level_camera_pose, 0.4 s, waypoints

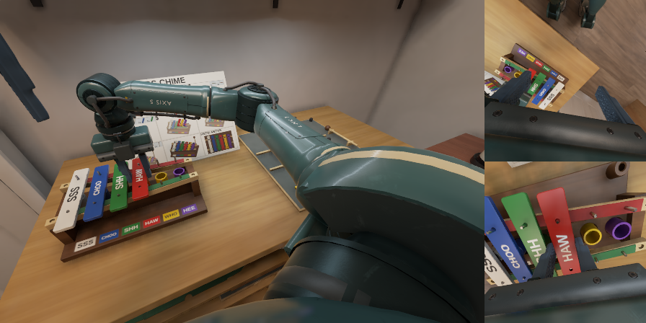R -267 331 364, 1 100 -1, 91 0 42, 33. L -240 72 130, 0 100 0, -67 0 -75, 110. Base. Head -48 38. Camera 441, 0 62 78, 100 0 0
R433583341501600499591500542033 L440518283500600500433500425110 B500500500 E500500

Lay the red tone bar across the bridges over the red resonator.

R433585341501600499591500542024 E501500
